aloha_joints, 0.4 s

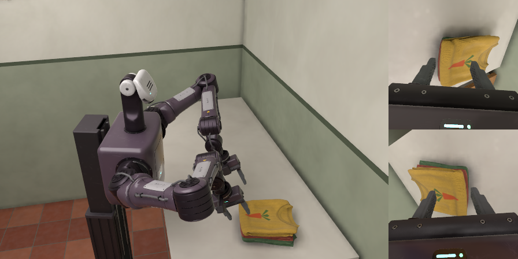R joints 118 38 -111 132 -66 -13 91, 433 -80 157, 44 15 -88, -89 1 -45, 64. L joints 114 41 -106 134 -71 -15 93, 429 94 157, 45 -13 -88, 89 6 45, 64. Torso joints 682. Base. Camera 367 -1083 1087, -8 87 -49, 100 8 -2
[1.981, 0.719, -1.857, 2.343, -1.234, -0.268, 1.625, 0.58, 2.056, 0.659, -1.937, 2.312, -1.144, -0.232, 1.592, 0.58, 0.682, 0.000, 0.000, 0.000]

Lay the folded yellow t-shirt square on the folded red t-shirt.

[2.026, 0.766, -1.804, 2.229, -1.265, -0.032, 1.496, 0.61, 2.104, 0.693, -1.894, 2.196, -1.175, 0.005, 1.485, 0.61, 0.682, 0.000, 0.000, 0.000]
